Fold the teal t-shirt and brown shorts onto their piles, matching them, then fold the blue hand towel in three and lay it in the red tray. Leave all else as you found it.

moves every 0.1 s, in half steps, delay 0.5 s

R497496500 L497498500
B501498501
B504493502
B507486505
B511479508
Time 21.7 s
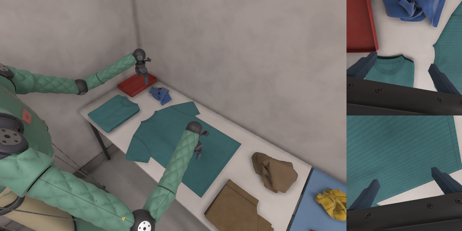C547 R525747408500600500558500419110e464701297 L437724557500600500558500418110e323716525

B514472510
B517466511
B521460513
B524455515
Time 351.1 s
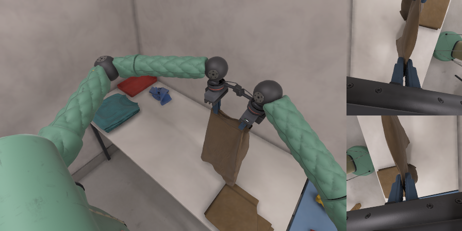C547 R572655380490598516565494576007e621646264 L548653399517598493435506425006e418621439

R551500444 L550500443
R553502443 L551502441
R553502443 L550504443e576500470
R549504444 L547504445
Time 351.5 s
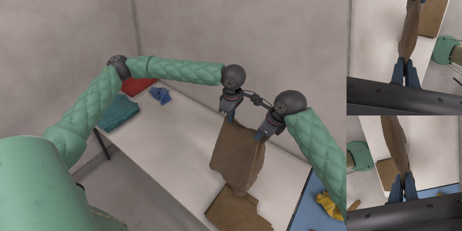C547 R585655366490598515565495576007e625645247 L561652385517598493435506425006e434618436

R537502456 L537502456
R524500470 L525504468
R510498487 L510500487
hold
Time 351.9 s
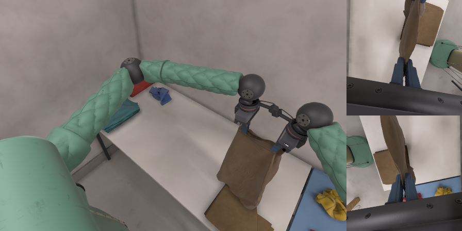C547 R597656353490598515565495576007e627646231 L573653373516598493435506425006e450619431

hold
hold
hold
hold
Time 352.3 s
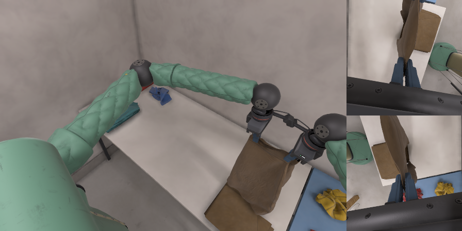C547 R605657344490598515565495576007e627645220 L582655364517598493435506425006e460618426

R497494497 L496494496
R493494499
hold
hold
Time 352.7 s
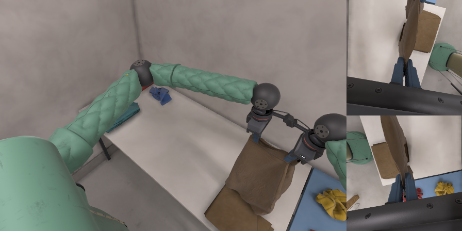C547 R605657345490598514565495576007e627645219 L581655364517598493435506425006e461618426

L494496500
hold
hold
hold
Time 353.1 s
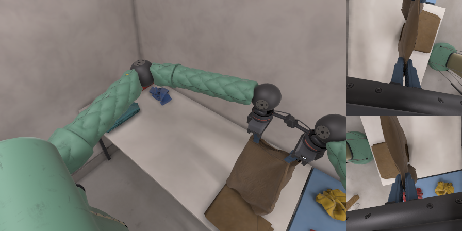C547 R605657344490598515565495576007e627645219 L582655364517598493435506425006e461618426

hold
hold
hold
hold
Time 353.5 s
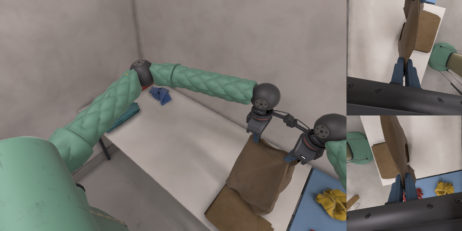C547 R605657345490598515565495576007e627645219 L581655364517598493435506425006e461618426

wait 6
R503496508 L503496508
R512496517501500499500 L512498517
R519500527 L519500527
R523504531501500499500 L523506531501500499500
R519514527503500497500 L519514527503500497500
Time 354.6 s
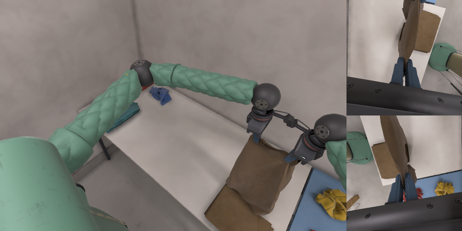C547 R605657344490598515565495576007e627645219 L581655364517598493435506425006e461618426

R510524515e499510510 L510524515503500497500e511514494
R496530499503500497500 L496530499503500497500
R486530486504502496500 L484532485504500496500
R478530479504500496500 L477532478
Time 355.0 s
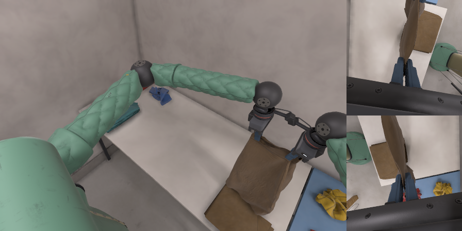C547 R608658348491598515565495576007e627646222 L584655367517598493435506425006e462619425

R476530476506500497500 L474530475503500497500
R477526475504500499500 L474526475503500497500
R474524472503500497500 L474524472504500496500
R471520472504500496500 L473520471504500496500
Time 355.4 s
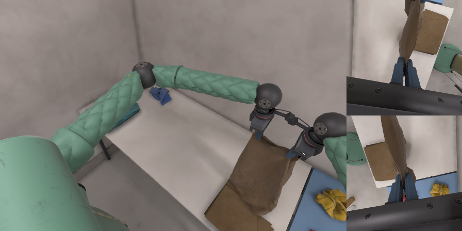C547 R611663352492598517565492576007e627647222 L588661371518598495435508425006e462620425

R471518469504500496500 L470518471503500497500
R471514469503500497500 L468516469503500497500e500506500
R471514469503500497500 L468514467504500499500e504506499
R470514468503500497500 L468514467504500499500e504512499
